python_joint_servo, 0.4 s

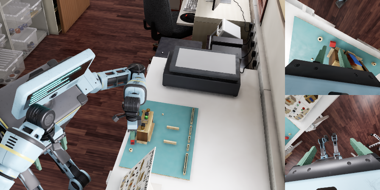R joints 140 31 -58 119 -55 115 -80, 340 -133 333, 0 0 -100, 0 -100 0, 110. L joints 83 75 -47 139 -94 100 99, 354 321 79, 0 1 -100, -63 77 1, 39. Torso joints 301. Base. Camera 1047 -508 1257, -46 61 -65, 79 62 1
right.servo_j([2.447, 0.548, -1.021, 2.081, -0.963, 2.014, -1.397])
right.gripper.move(0.110)
left.servo_j([1.450, 1.304, -0.826, 2.426, -1.647, 1.743, 1.734])
left.gripper.move(0.039)
torso.move(0.301)
base.move(0.000, 0.000, 0.000)

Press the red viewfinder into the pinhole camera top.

left.servo_j([1.349, 1.305, -0.882, 2.413, -1.780, 1.651, 1.714])
